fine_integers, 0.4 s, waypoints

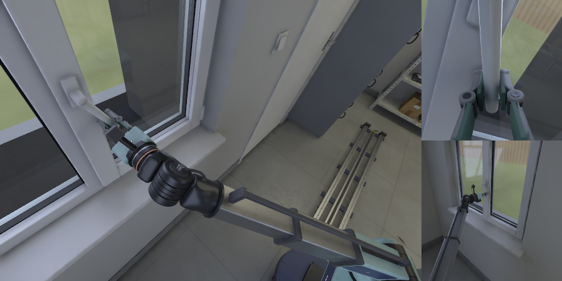R 938 479 1235, 100 -1 0, 0 -90 44, 16. Base. Camera 566 611 1622, 33 -55 -77, -73 -66 16
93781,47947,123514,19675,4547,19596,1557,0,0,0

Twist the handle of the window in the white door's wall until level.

93788,44954,125976,17024,7873,16943,10,-3,-64,-2
